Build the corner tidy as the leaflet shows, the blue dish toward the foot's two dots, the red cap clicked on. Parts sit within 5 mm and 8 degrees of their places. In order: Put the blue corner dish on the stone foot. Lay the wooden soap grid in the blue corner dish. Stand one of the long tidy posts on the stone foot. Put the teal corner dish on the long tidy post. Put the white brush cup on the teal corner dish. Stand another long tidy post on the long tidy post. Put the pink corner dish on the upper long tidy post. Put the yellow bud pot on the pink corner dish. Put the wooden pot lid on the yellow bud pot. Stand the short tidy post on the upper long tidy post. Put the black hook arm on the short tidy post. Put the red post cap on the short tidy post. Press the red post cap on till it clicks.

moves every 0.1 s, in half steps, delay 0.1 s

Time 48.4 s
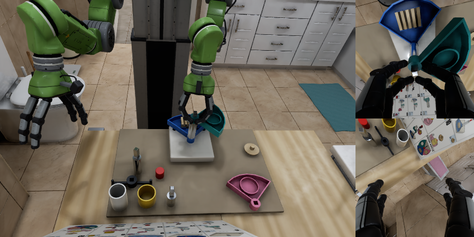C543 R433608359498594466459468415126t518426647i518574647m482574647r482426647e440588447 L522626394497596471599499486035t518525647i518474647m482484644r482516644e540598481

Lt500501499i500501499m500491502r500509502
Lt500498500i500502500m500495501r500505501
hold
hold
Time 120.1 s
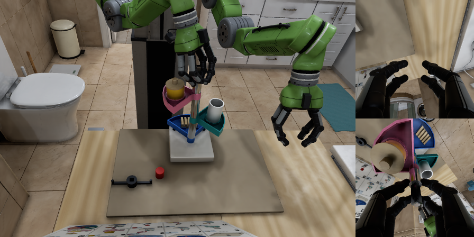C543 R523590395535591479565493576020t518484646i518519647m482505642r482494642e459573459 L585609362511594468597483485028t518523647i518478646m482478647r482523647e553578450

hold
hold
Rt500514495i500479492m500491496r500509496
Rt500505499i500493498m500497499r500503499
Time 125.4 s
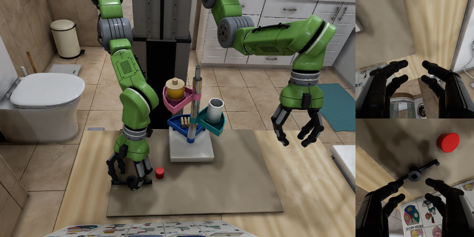C543 R474653353486595473589500455045t518470647i518531647m482530646r482470647e456583442 L584609362511594468597483485028t518523647i518478646m482478647r482523647e553578450

R499518502
R499512502
hold
hold
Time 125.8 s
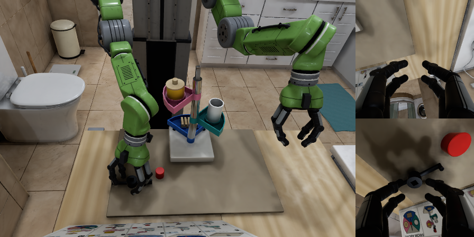C543 R474657353486595473589500455045t518470647i518531647m482530646r482470647e456584441 L584609362511594468597483485028t518523647i518478646m482478647r482523647e553578450

hold
Rt500507500i500494500m500495500r500506500
Rt500512500i500488500m500489500r500512500
Rt500513500i500487500m500488500r500512500
Rt500506500i500493500m500489500r500507500
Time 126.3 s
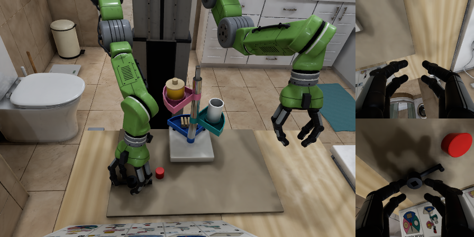C543 R474657353486595473589500455030t518478647i518524647m482524647r482476647e456584441 L584609362511594468597483485028t518523647i518478646m482478647r482523647e553578450

Rt500501499i500499499m500495500r500506500
Rt500506498i500493498m500497499r500504499
Rt500514495i500482494m500489495r500514495
Rt500520492i500473489m500480490r500521490
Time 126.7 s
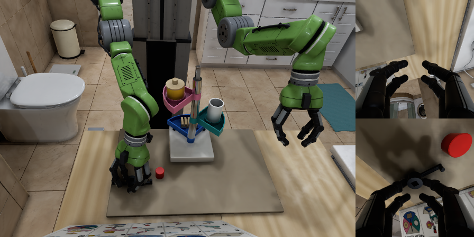C543 R474657353486595473589500455026t518480647i518522647m482515645r482486646e456584441 L584609362511594468597483485028t518523647i518478646m482478647r482523647e553578450

R498488503t500521491i500469487m500478490r500522489
R498470503501498498500m500485493
R499450502501490498500m500488495r500512494
R499432502503480499500
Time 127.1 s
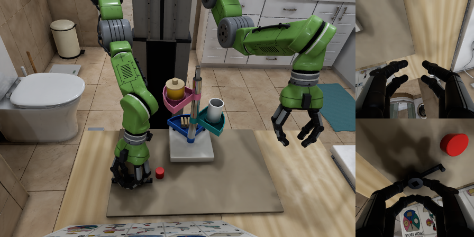C543 R474652353487595473590500456025t518481647i518522647m482506641r482495642e455583442 L584609362511594468597483485028t518523647i518478646m482478647r482523647e553578450

R499416504506472499500
R503404507507466497500e495486497 Le499498497
R506398509507464497500e496482492
R508398510506464499500e499476487
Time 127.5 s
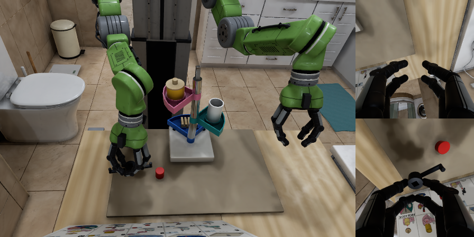C543 R475634354494596473597499477025t518481647i518522647m482506642r482495642e454580443 L584609362511594468597483485028t518523647i518478646m482478647r482523647e553577450

R509398511506462499500
R514400515506462499500
R519402518504462498500
R524402521504462498500
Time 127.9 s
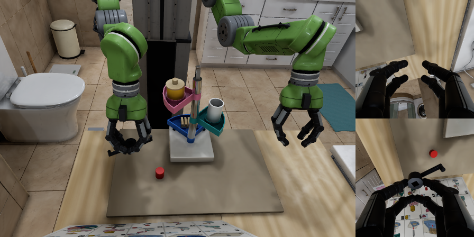C543 R479610357503597476600499508025t518481647i518522647m482506642r482495642e454574442 L584609362511594468597483485028t518523647i518478646m482478647r482523647e553577450

R528404526504462498500
R533408530502462497500
R539412534501462496500
R543416539501462496500
